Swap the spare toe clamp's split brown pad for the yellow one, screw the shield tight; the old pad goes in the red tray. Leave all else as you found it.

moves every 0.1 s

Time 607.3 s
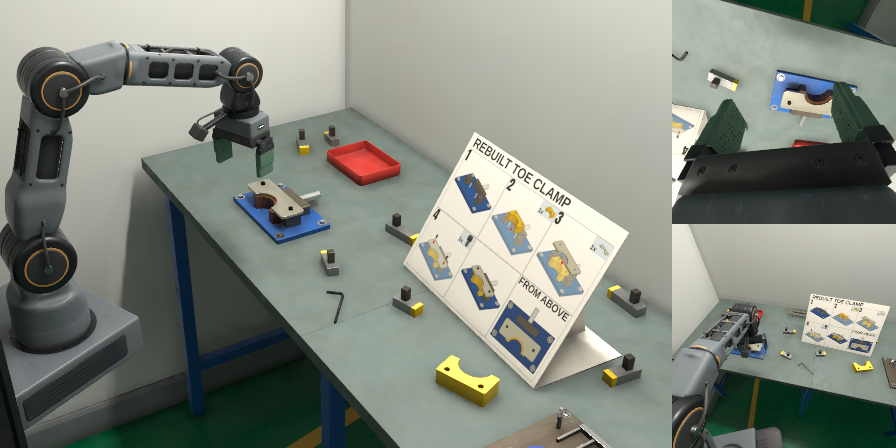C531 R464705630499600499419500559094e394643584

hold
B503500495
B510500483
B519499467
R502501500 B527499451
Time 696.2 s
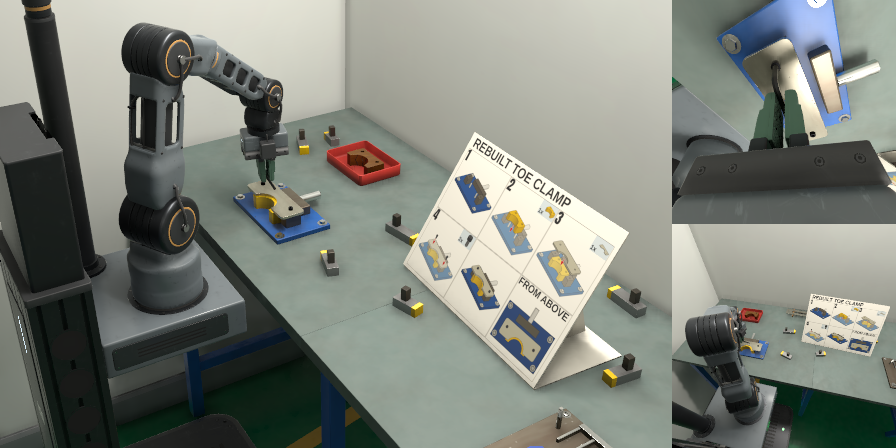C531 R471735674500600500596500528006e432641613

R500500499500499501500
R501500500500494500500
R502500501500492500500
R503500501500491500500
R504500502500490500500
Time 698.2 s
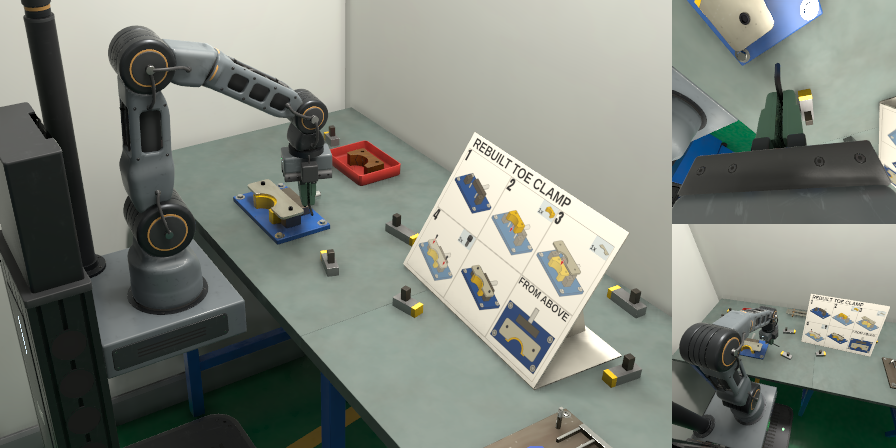C531 R495729634499600501599501517003e427640603

R515500448499511503500
R512500448499511505500
R509500447499511506500
R507500446499511506500
R506500445499511506500
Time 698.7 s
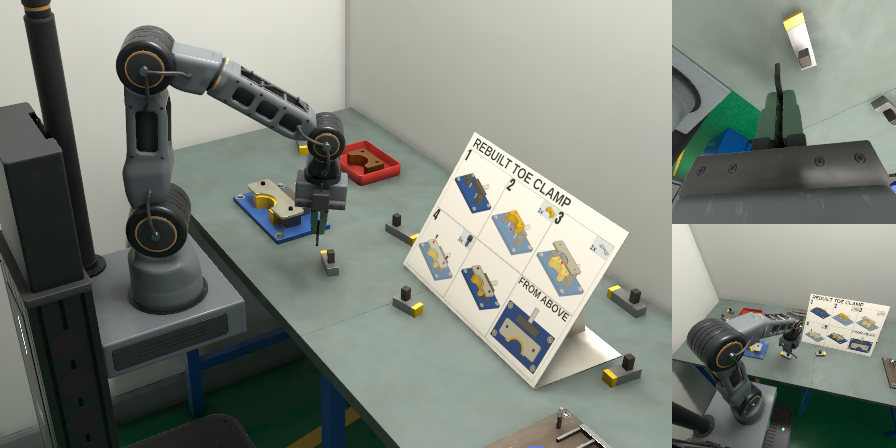C531 R500729607490599502599510497003e429640603

R505501446499511505500
R504505452499510505500
R503511461499509505500
R502520475
R502526489
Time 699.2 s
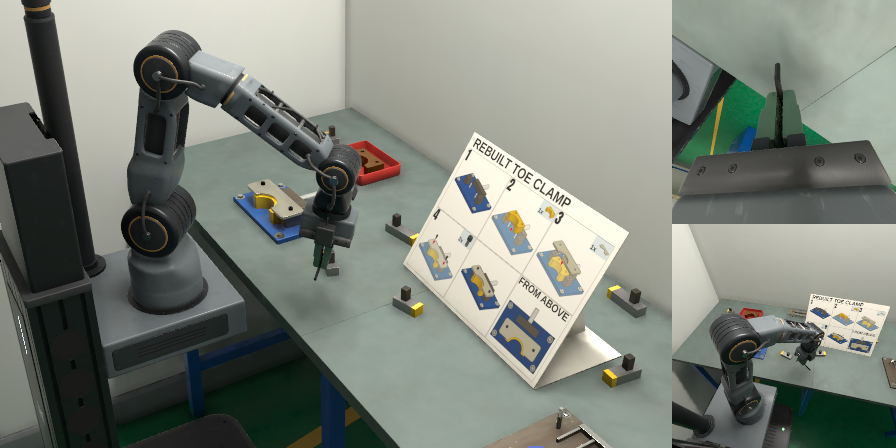C531 R502735587483598504597518483003e439641600

R501531497499500500500
R501530500
R500519500
R499507500
hold
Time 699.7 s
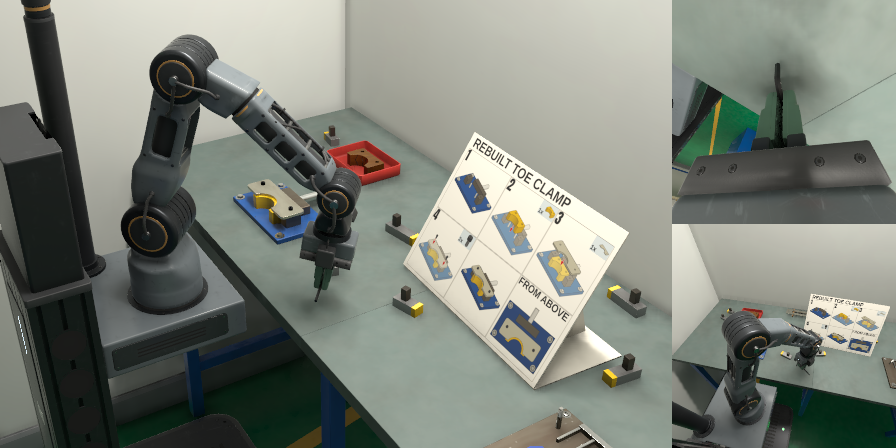C531 R502745587483598503597517483003e446643599

R500500500
hold
R501506500
R501512500
R505511499500500498500
R510505498500500496500
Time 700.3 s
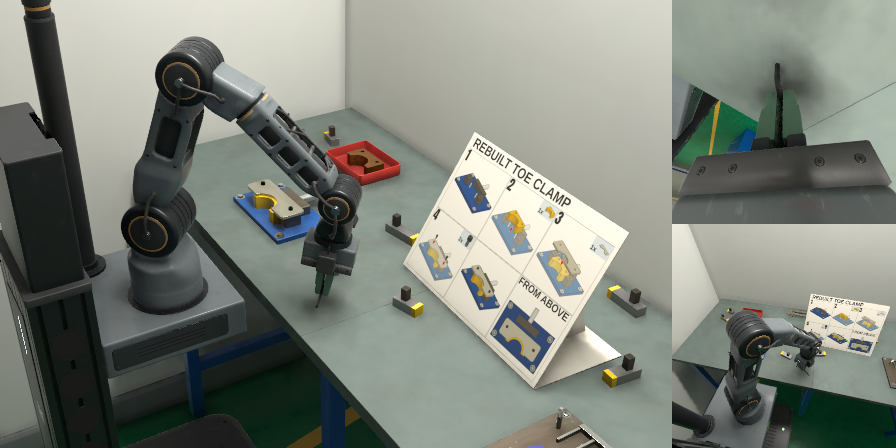C531 R503748587483599503597517483003e448643598

R512505498499500495500
R512507498498500495500
R511510498498500494500
R509511499498500495500
R507511499499500495500
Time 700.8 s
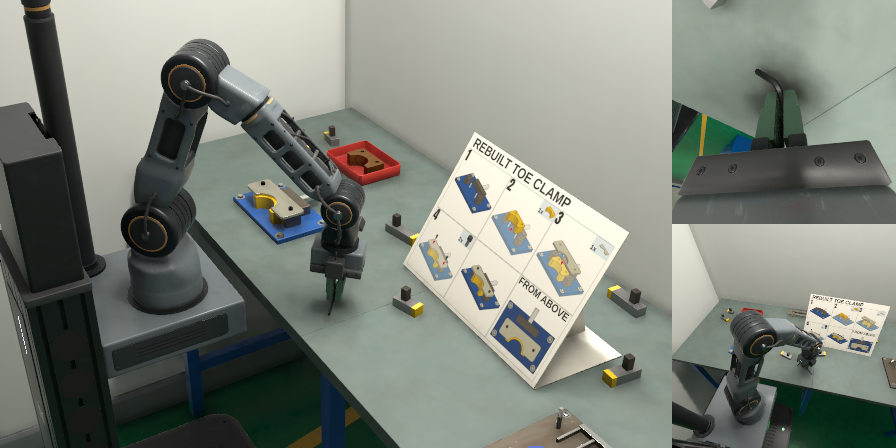C531 R509751586492600501598508483004e451644598

R507510499499500495500
R506510499499500495500
R504510499499500496513
R502507499499500497500
R501505500
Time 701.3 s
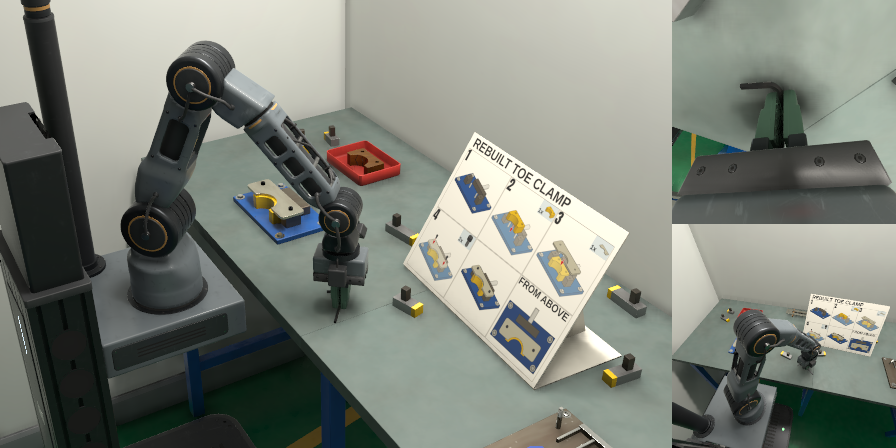C531 R511755585499600500598501483004e453645598

hold
hold
hold
hold
hold
R497485501
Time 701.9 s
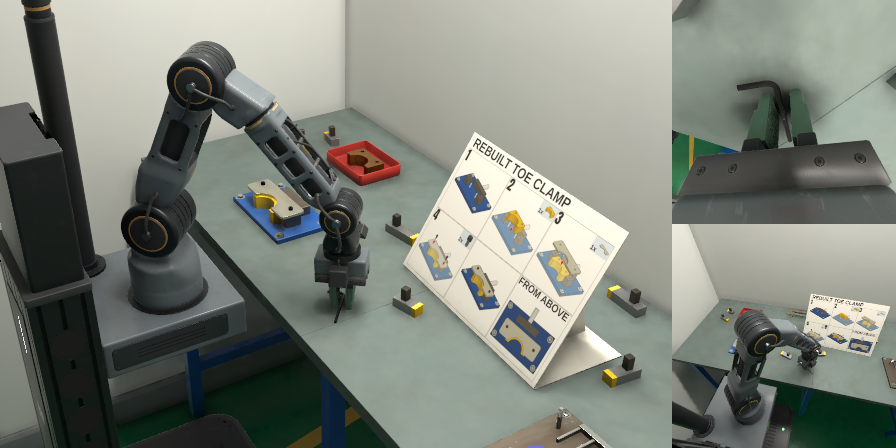C531 R512755585501600500598499483016e453645597

R497467501500500501540
R499455500500500500540
R500454500500500500540
R500451500500500500540
R499452500500500500539
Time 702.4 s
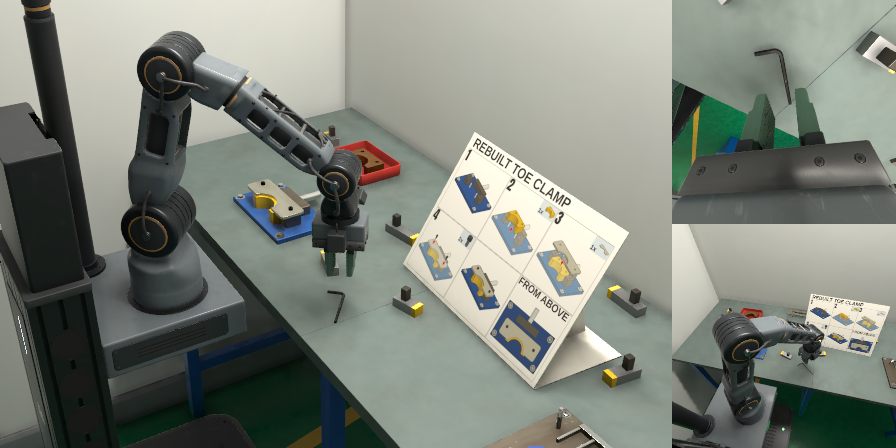C531 R511734585500600500598500483029e439641600

R500469500
hold
hold
R500500500
hold
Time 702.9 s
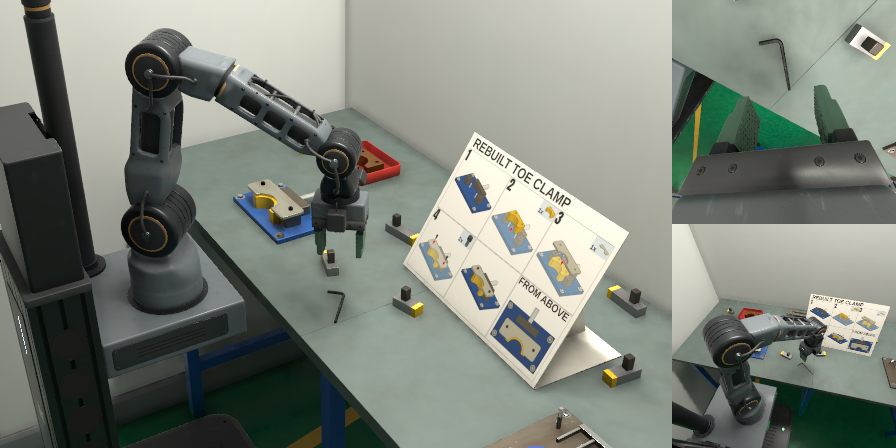C531 R511726585500600500598500483059e435641601

hold
hold
hold
hold
hold
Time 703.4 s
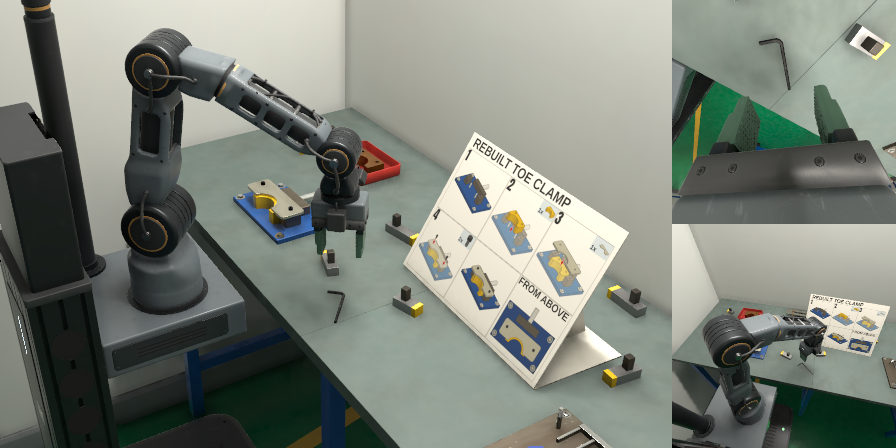C531 R511726585500600500598500483059e435641601

hold
hold
hold
hold
hold
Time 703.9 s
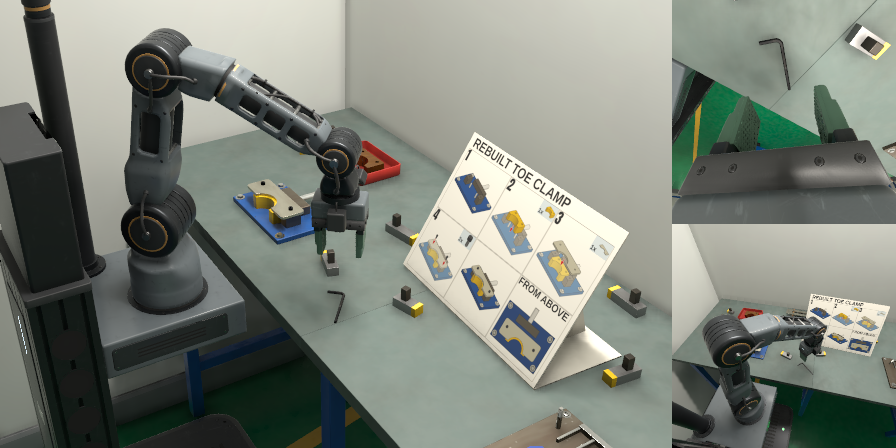C531 R511726585500600500598500483059e435641601

done
